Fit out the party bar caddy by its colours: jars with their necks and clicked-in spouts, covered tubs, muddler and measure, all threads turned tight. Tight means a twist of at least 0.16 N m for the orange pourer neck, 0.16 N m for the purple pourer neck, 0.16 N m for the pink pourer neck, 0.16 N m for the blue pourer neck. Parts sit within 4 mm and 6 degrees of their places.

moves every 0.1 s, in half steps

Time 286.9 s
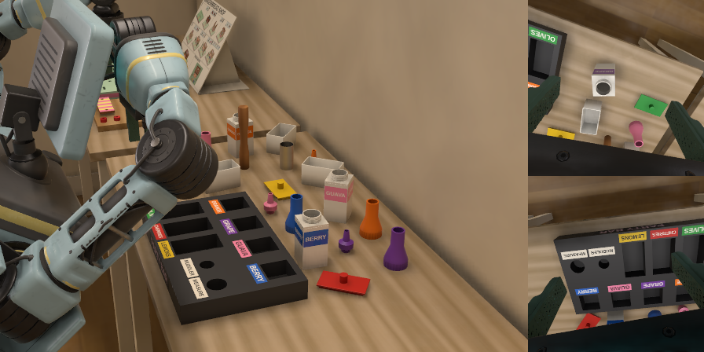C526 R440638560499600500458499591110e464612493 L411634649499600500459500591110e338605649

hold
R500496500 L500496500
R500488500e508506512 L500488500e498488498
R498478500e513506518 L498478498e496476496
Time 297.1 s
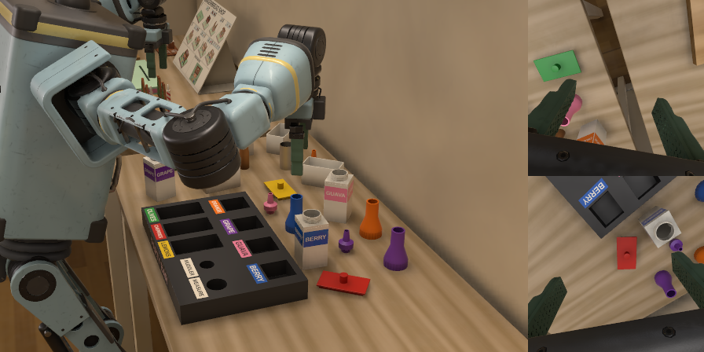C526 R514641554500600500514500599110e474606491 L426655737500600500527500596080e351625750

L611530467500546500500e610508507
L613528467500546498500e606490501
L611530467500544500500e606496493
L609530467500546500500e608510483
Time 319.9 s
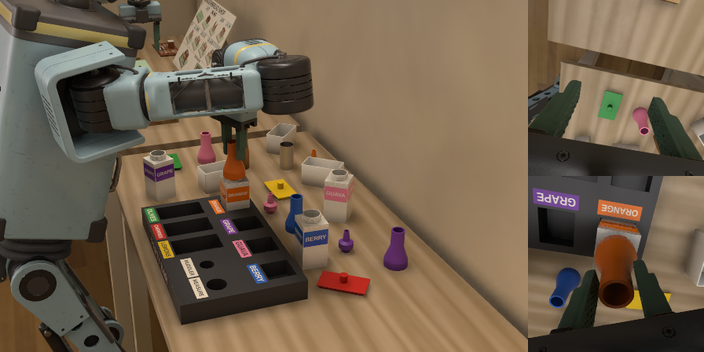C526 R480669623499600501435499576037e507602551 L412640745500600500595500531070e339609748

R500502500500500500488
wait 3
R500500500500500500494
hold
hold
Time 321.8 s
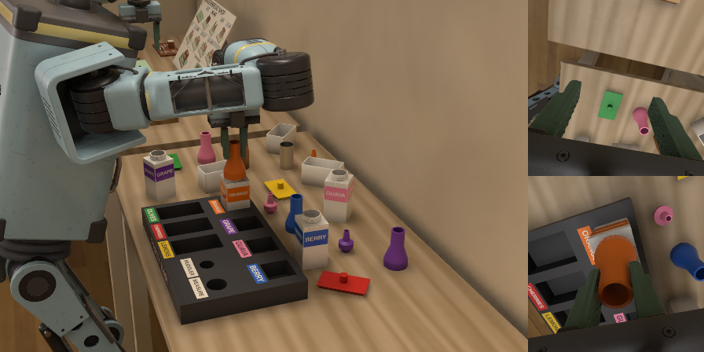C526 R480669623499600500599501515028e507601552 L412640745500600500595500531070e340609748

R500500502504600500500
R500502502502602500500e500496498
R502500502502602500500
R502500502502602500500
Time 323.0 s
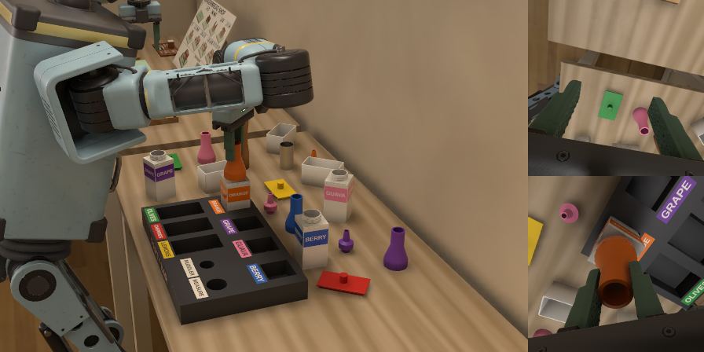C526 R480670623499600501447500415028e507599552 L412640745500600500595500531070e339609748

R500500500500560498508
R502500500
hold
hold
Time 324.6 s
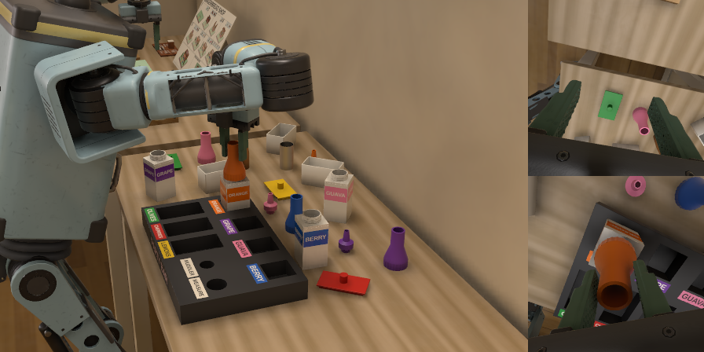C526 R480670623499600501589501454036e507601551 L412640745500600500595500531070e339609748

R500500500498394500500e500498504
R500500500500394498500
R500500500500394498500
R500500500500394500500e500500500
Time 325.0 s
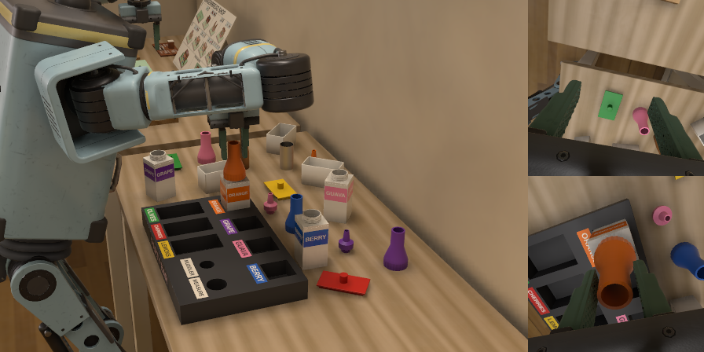C526 R480670623500600501595500531036e507601552 L412640745500600500595500531070e339609748

R500500500500394500500
R500500500500394500500
R500500500500394500500
R500500500500394500500e500498500
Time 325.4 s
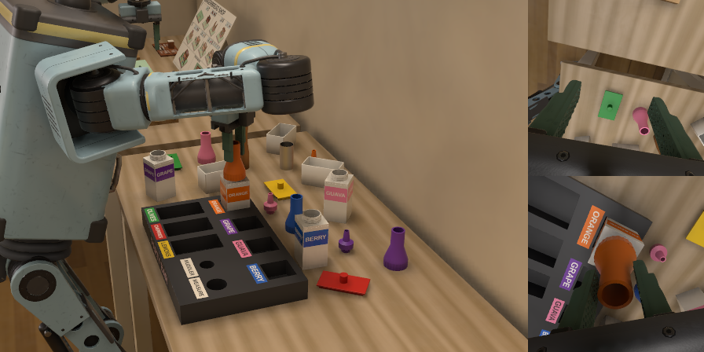C526 R480670623499600501544499590036e507602551 L412640745500600500595500531070e339609748

R500500500500394498500
R500500500500396498500
R500500500500394500500
R500500500500394500500e500498500
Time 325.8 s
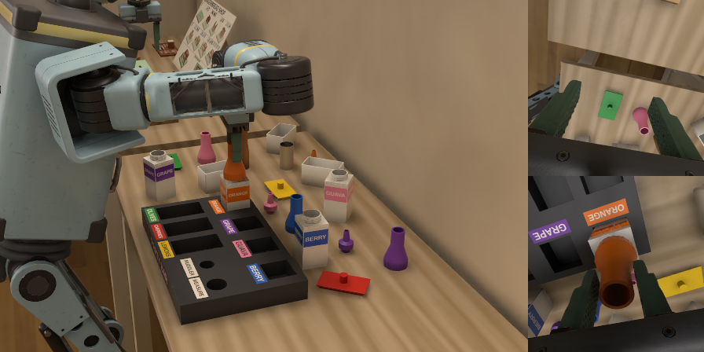C526 R480670623499600501467498594036e507602551 L412640745500600500595500531070e339609748

R500500500500394500500
R500500500500402498500
R500500500500438498500
R500500500
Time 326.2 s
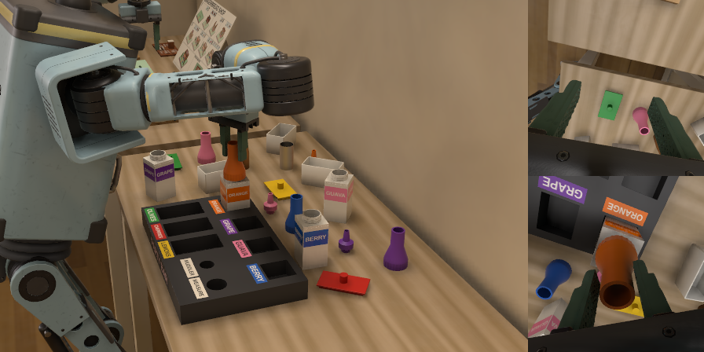C526 R480670623499600501421499561036e507603551 L412640745500600500595500531070e340609748

hold
R500500500500500500488
hold
hold
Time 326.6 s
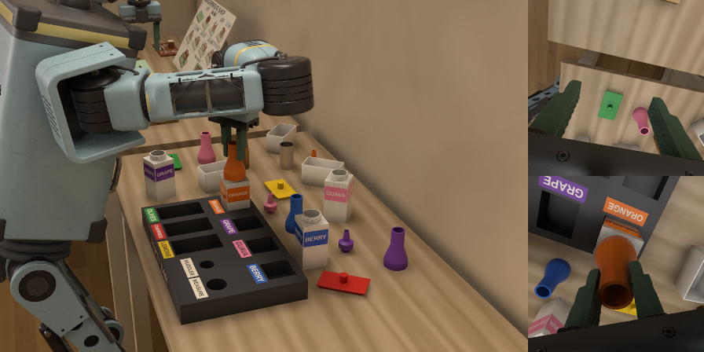C526 R480670623499600501420499561029e507603551 L412640745500600500595500531070e340609748

hold
R500500500500508500500
R500500500500546502495e498494502
R500500500500588502500
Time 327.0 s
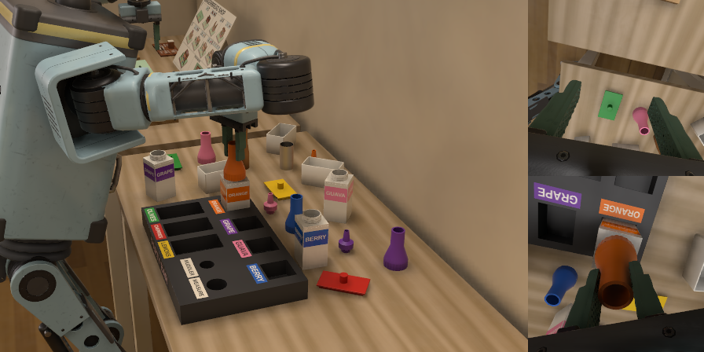C526 R480670623499600501437499578028e507602551 L412640745500600500595500531070e339609748

R500500500500608502500
R500500500500610500500
R500500502502610500500e500496500
R500500502502612500500
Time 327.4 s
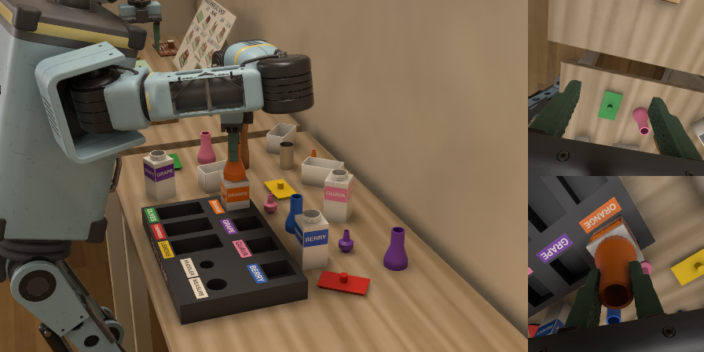C526 R480670623499600500515500599028e507602552 L413640745500600500595500531070e340609748

R500500502502612502500
R500500502502610502500e500496496
R500500500502610500500
R500500502502612500500
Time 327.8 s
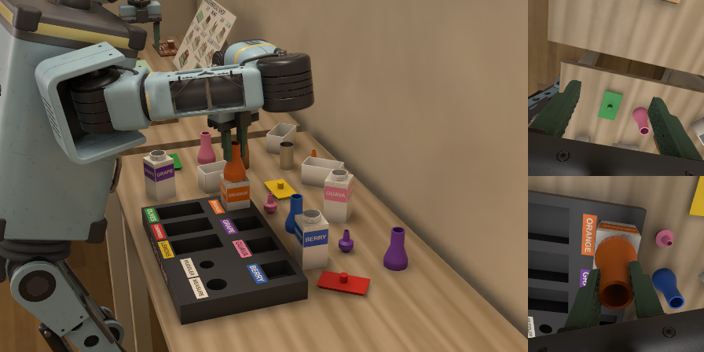C526 R480670623499600500583500555028e507601552 L412640745500600500595500531070e340609748

R500500502502612500500e500498498
R500500502502610500500
R500500502502610500500
R502500500502610500500e498496498
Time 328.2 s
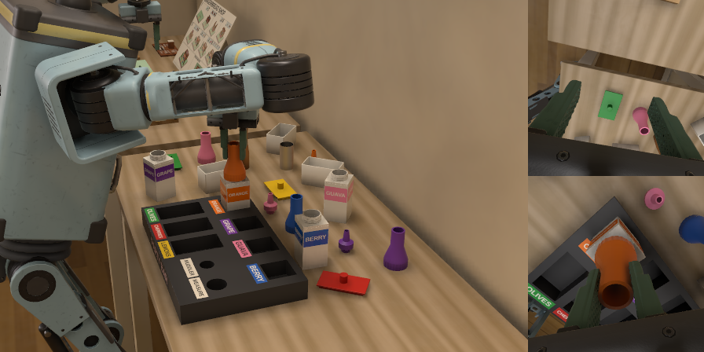C526 R480670623499600501597501476028e507601552 L412640745500600500595500531070e340609748

R502500500502610500500
R500500500500612500500
R500500500500612500500e500496502
R500500502500612500500
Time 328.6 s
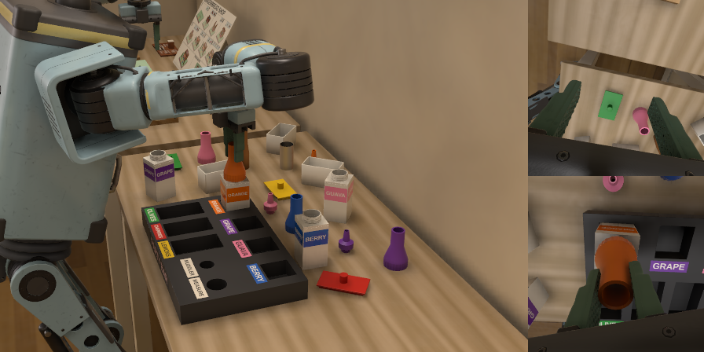C526 R480670623499600501547501412028e507601552 L412640745500600500595500531070e339609748

R502500502502610500500
R502500502502612500500e498494500
R500500500502612502500
R498500502502604502500
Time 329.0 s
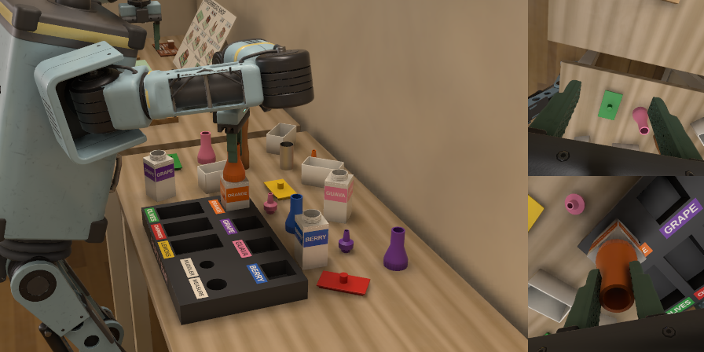C526 R480670623499600500468500405029e507599552 L413640744500600500595500531070e339609748

R498500504502568502500
hold
hold
R500500502
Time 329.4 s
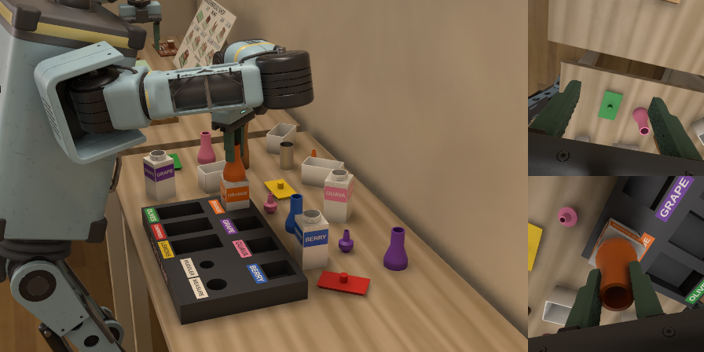C526 R480670623499600500450499413028e507600552 L412640745500600500595500531070e339609748

R500500502502506500500
R500500502502536500500
R500500502502562500500e500494498
R500500504502548500500
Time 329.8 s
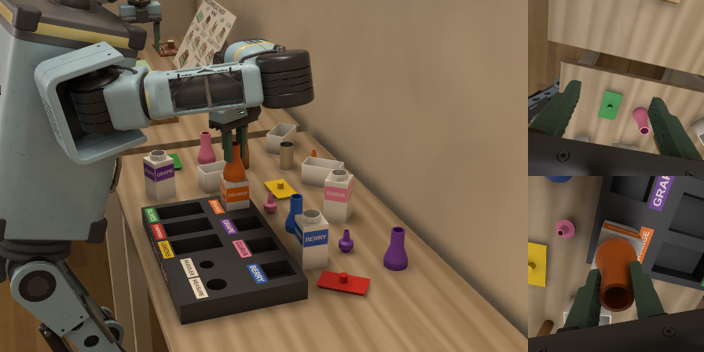C526 R480670623499600500428499430029e507599552 L413640744500600500595500531070e340609748

R500500504
hold
hold
R500500502502502498511
hold
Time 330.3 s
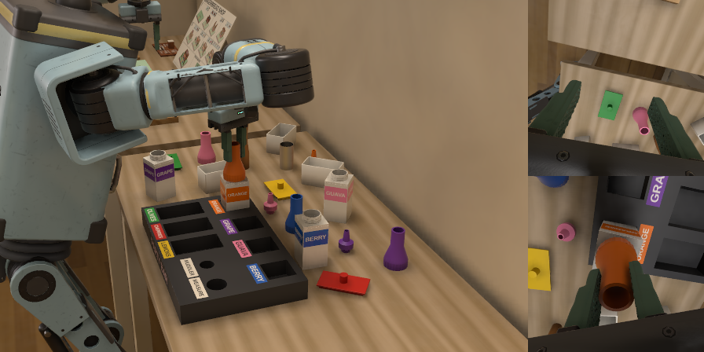C526 R480670623499600500426499433028e507599552 L412640745500600500595500531070e340609748

hold
hold
R500490500
R500468500
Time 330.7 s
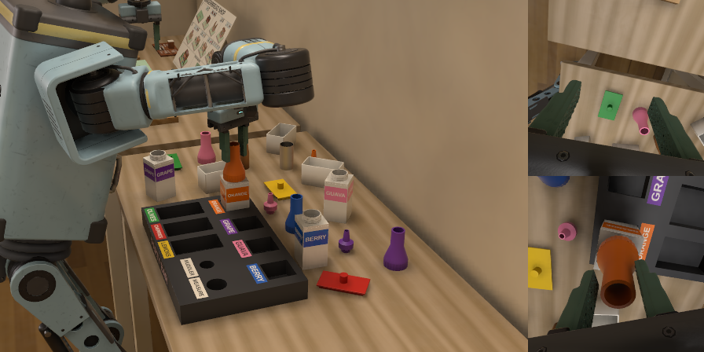C526 R480669623500600501425500433040e507599552 L412640745500600500595500531070e340609748

R498438500500494500500
R494406502500484500500
R482388509500468500500
R469386519500452500500
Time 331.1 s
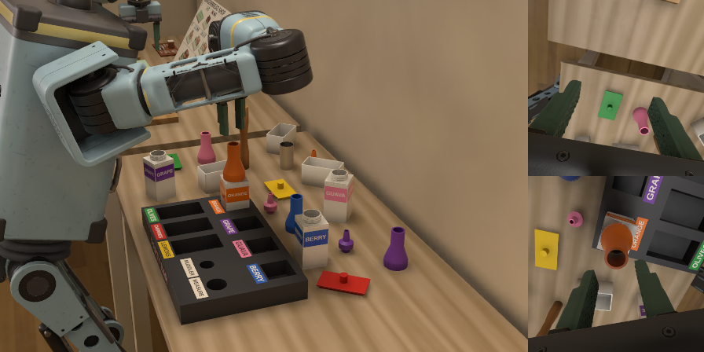C526 R478651624500600501434501424040e505590551 L413640745500600500595500531070e340609748

R445412536498442500540e485446550
R421456554498440500500
R406498569498440500500
R400526571500440500500
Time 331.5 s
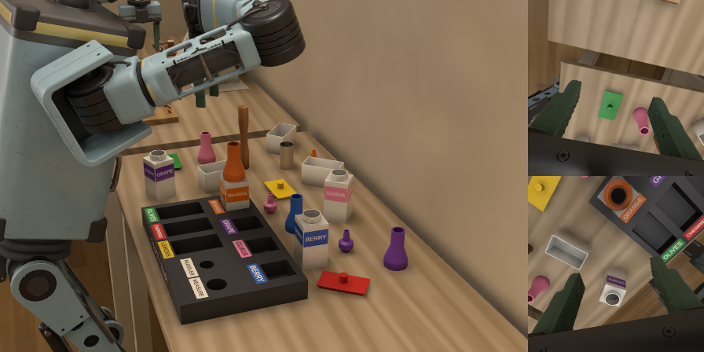C526 R463640635500600500474500404077e502582568 L412640745500600500595500531070e339609748

R402536571500440498500
R402540569500440498500
R408552565500440500500
R420572558502442500500
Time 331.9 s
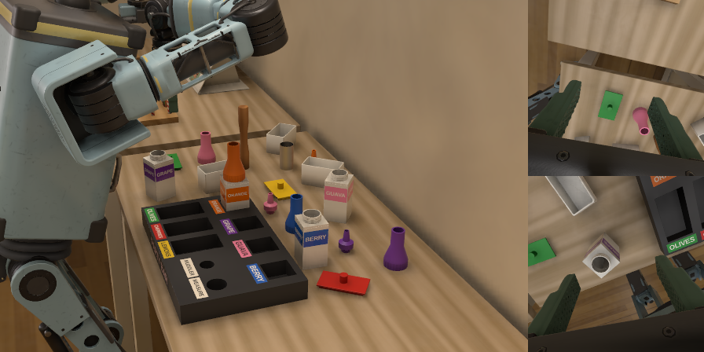C526 R441648649501600500519500402080e494586594 L412640745500600500595500531070e339609748

R439594546502442500500
R461608531500442500500
R480598517500454500500
R494574506502472500500
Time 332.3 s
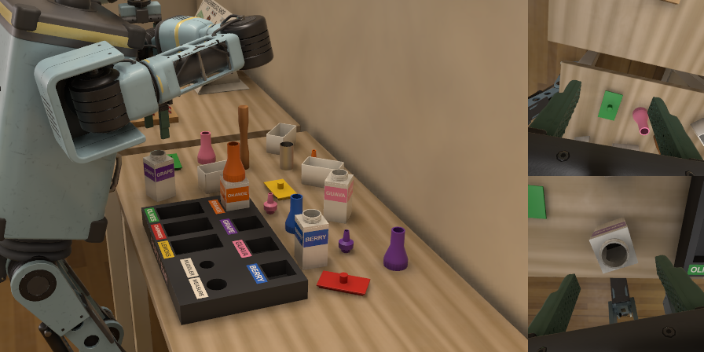C526 R431669657501600500557500418080e489599608 L412640745500600500595500531070e339609748

R500544502502486500500
R502518500
hold
hold
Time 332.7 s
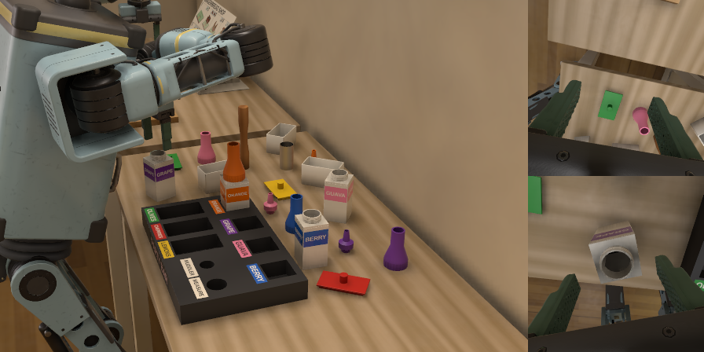C526 R431675657501600501562500421080e489603609 L412640745500600500595500531070e339609748

R500500498
R498510498
R498528498498500502500
R498550498e498524508
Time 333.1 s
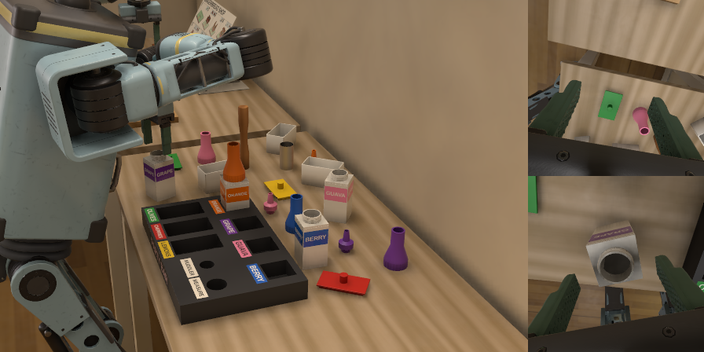C526 R431679657500600500562500421080e489605609 L412640745500600500595500531070e339609748

R498570500e494534510
R500570500e494538508
R500550500
R500530500
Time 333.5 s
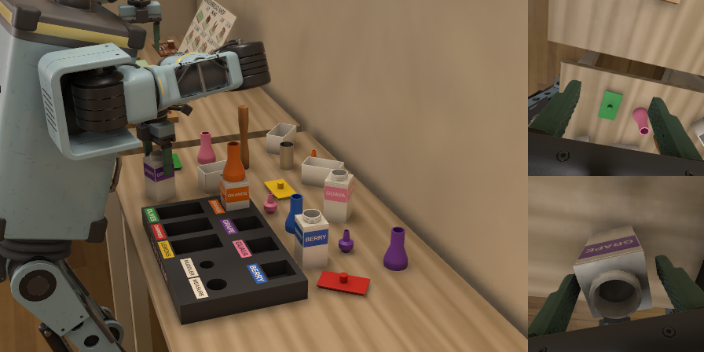C526 R431692656500600500562500421080e488612611 L412640745500600500595500531070e339609748

R500512500
hold
R500500500
R500500500500500500472
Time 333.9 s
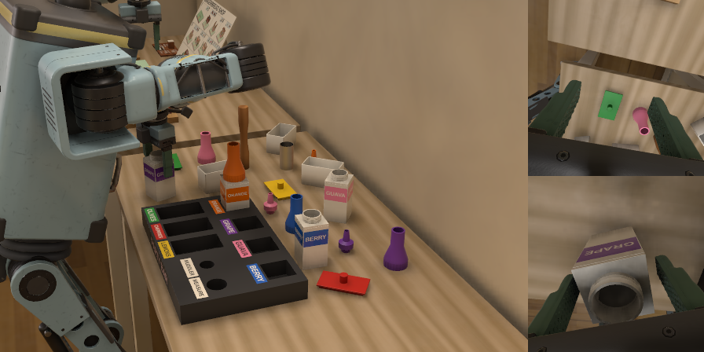C526 R431693657500600500562500421080e488613611 L412640745500600500595500531070e339609748

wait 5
R500500500500500500495
hold
hold
hold
hold
